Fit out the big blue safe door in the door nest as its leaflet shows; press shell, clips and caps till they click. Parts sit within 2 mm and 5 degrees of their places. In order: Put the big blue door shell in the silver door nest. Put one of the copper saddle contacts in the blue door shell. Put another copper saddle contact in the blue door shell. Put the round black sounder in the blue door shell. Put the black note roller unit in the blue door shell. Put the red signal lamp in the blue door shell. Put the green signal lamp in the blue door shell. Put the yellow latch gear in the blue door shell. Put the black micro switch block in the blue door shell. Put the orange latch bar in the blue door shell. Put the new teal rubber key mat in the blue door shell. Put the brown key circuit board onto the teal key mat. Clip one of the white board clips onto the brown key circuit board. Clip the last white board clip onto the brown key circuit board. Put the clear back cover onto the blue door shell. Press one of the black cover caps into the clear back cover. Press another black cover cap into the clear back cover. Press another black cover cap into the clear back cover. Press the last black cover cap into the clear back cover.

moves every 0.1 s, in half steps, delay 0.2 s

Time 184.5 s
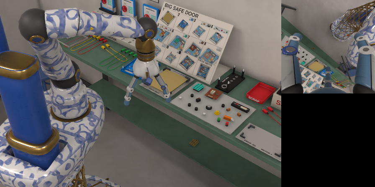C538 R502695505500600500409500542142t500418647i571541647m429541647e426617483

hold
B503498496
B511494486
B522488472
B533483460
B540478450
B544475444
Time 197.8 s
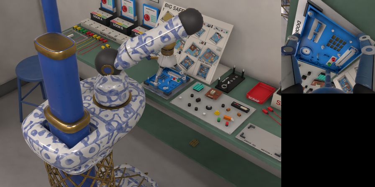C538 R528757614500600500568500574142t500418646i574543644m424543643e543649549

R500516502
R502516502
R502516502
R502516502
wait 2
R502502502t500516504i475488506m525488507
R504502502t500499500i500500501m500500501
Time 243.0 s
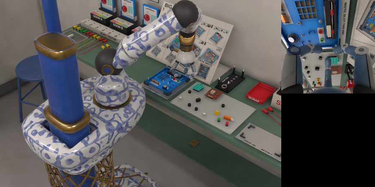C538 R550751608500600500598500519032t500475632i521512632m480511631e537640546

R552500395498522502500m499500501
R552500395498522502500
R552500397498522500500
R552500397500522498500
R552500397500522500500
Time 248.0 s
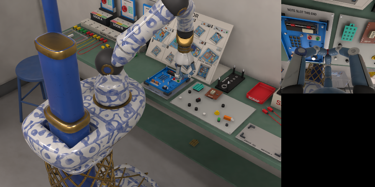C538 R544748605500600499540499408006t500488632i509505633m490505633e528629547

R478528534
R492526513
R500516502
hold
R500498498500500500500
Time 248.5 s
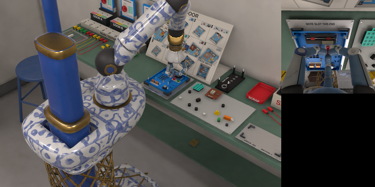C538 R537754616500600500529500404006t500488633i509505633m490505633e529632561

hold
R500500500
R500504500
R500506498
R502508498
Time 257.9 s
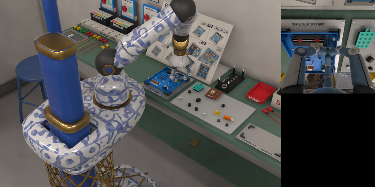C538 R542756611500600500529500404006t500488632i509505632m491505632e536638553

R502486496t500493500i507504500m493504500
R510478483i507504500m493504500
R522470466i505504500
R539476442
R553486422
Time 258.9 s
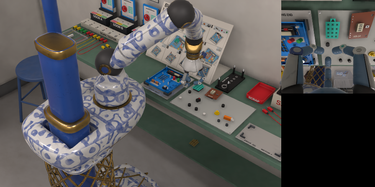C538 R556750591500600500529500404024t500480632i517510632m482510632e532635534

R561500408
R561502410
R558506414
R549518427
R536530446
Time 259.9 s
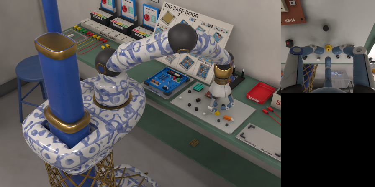C538 R580757555500600501529501404024t500480632i517510632m482510632e532645512

hold
R500508498t500503500i498499500m502499500
R500516496t500505500i496498500m504498500
R500516498
R500510500t500504500i496497500m504498500
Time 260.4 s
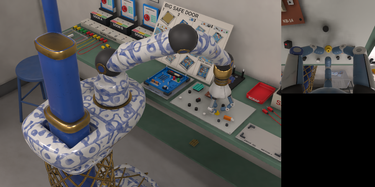C538 R580758555500600500529500404024t500480632i517510632m483510632e533645512

R500506500t500503500i496497500m504498500
Rt500503500i496497500m504497500
Rt500504500i496498500m504497500
Rt500504500i496498500m504497500
Rt500499500i499500499m501500499
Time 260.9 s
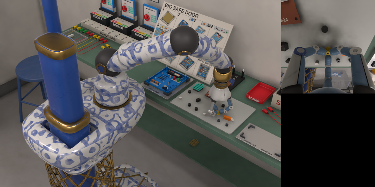C538 R580761555500600500529500404010t500487632i511506633m488507633e534647512

R500498500t500502498i495497496m505497496
R500492500
R500482500t500503498
R500462500500504500500t500503498
R495446506500508500500t500504498i495497497m505497497
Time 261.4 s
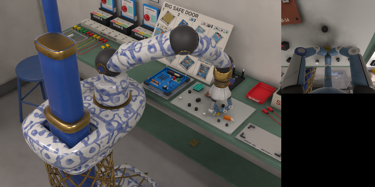C538 R580760555500600500529500404006t500488632i509505632m490505632e533646512

R470446531500512500500i494497496m506497496
R441458560500514502500t500505497m507496496
R422476580500516502500t500506496i493496495m507496495
R413490589500516502500
R411498592502516500500i491495494m508495494
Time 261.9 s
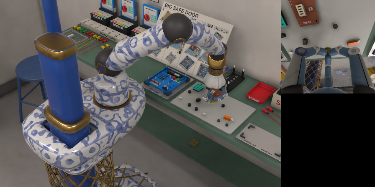C538 R572748563500600500521500402006t500488632i509505632m491505632e528637515

R409500592502516500500t500507495i490495493m509494493
R409500590502516502500
R411500590502516502500t500508494i489494492m510494492
R411500588500516502500t500509494i489494491m511493491
R414502585500514502500e469468607
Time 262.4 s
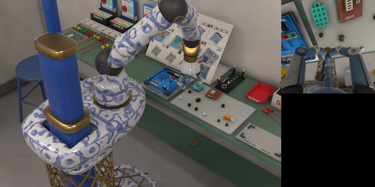C538 R546748589500600500504500400006t500488632i509505632m491505632e525627536

R429510572502512500500e450464621
R447514556502510500500e449474607
R470518533e472492569
R488518515e491502539
R496512504
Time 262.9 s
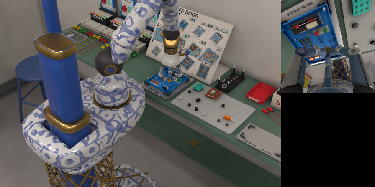C538 R530751605500600500495500400006t500488632i509505632m491505632e517621559

R498504500
hold
hold
R500502500
R500504498
hold
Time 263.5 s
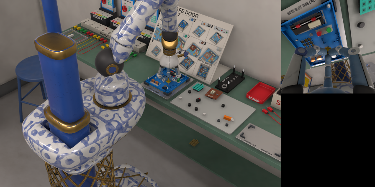C538 R529753606499600500495500400006t500488632i509505632m491505632e516621564

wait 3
R500500500
R500502500t500509492
R500504500
R500504500502500502500
hold
R502502498
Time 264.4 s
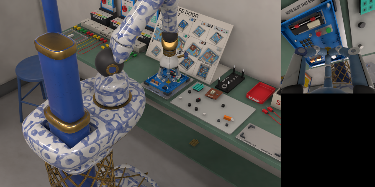C538 R529754605499600500495500400006t500488632i509505632m491505632e517622565

R500502500
hold
hold
hold
hold
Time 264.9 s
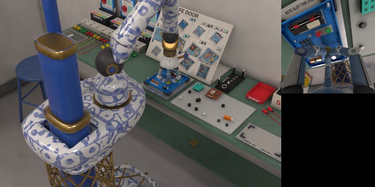C538 R529754605499600501495501400006t500488632i509505632m491505632e518623564

hold
hold
hold
hold
hold
hold
hold
hold
hold
hold
hold
hold
hold
hold
hold
hold
hold
hold
hold
hold
hold
hold
Ri489493491m510492491
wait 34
Rt500510493m510491492
hold
hold
hold
hold
hold
hold
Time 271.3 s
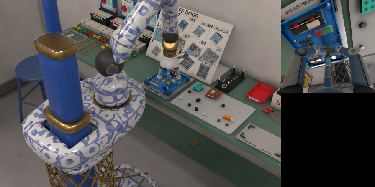C538 R529754605499600501495501400006t500488632i509505632m490505633e518623564

hold
hold
hold
hold
hold
hold
hold
hold
hold
hold
hold
hold
hold
hold
hold
hold
hold
hold
hold
hold
hold
Rt500510492i490493492
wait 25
R500494500
R502490500498498498500
hold
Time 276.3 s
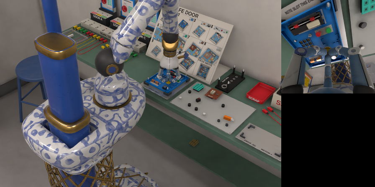C538 R529754605498600501495501400006t500488632i509505632m490505633e518623564

R500498500
hold
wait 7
R500502500
hold
R500502500
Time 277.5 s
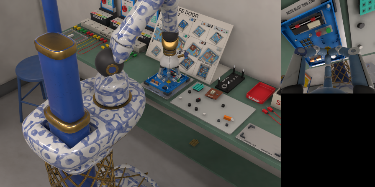C538 R530753605499600500496500400006t500488632i509505632m491505633e517622564

R500504498
hold
hold
hold
R502500500
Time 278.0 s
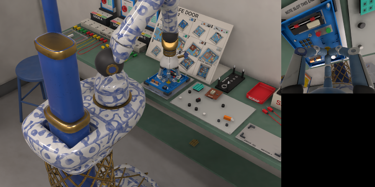C538 R529754605499600500496500400006t500488632i509505633m490505633e517622564

hold
hold
hold
hold
hold
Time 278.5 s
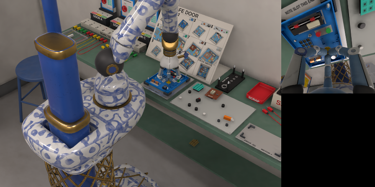C538 R530754605499600500496500400006t500488632i509505633m490504633e517622564

hold
Ri490492491m510493491
hold
hold
hold
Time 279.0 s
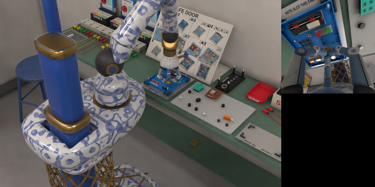C538 R530754605499600500496500400005t500489631i509504633m490504632e517622564

hold
Rm511494491
hold
hold
hold
hold
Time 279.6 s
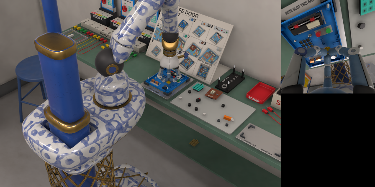C538 R530754605499600500496500400005t500489631i510504633m490504632e517622564

hold
hold
Rt500509494m511495492
hold
hold
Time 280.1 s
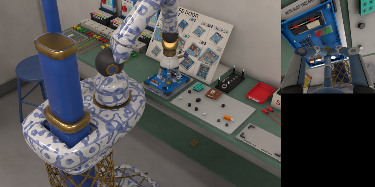C538 R530754605499600500496500400006t500489631i510504633m490504632e517622564

hold
hold
Ri489492490
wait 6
Ri488492489m512496491
hold
hold
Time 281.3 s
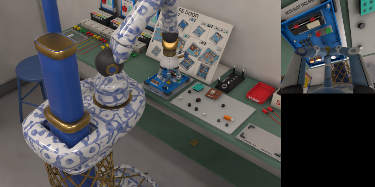C538 R530754605499600500496500400006t500489632i510504633m490504633e517622564

hold
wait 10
Rt500508495i487491488m512496492
hold
hold
hold
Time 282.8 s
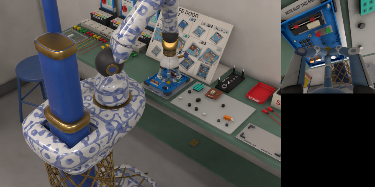C538 R530754605499600500496500400006t500489632i510505633m490504633e517622564

hold
hold
hold
hold
hold
hold
hold
hold
hold
Ri486491487m512497492
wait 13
Rt501507496i486491486
hold
hold
hold
hold
hold
